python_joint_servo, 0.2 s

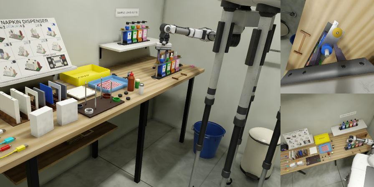R joints 16 82 -85 115 85 -97 110, 576 295 135, 0 0 -100, 20 98 0, 43. Torso joints 658. Base. Camera -1062 1085 581, 86 -34 -38, -33 -94 8
arm.servo_j([0.279, 1.439, -1.486, 2.006, 1.488, -1.697, 1.916])
arm.gripper.move(0.043)
torso.move(0.658)
base.move(0.000, 0.000, 0.000)

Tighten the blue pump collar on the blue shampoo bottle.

arm.servo_j([0.280, 1.447, -1.497, 2.004, 1.492, -1.685, 1.402])
torso.move(0.661)
